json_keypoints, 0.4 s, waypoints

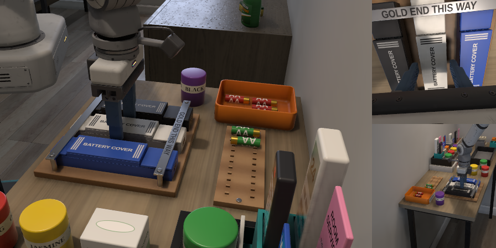R 330 -395 47, 0 0 -100, -33 -94 0, 56. Camera 350 -929 376, 14 83 -53, 99 -15 2
{"arm": {"points": [330.9, -395.4, 166.6, 343.1, -359.1, 46.6, 317.9, -430.8, 46.5]}}

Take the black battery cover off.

{"arm": {"points": [337.0, -375.7, 183.8, 349.1, -339.5, 63.9, 323.9, -411.3, 63.8]}}
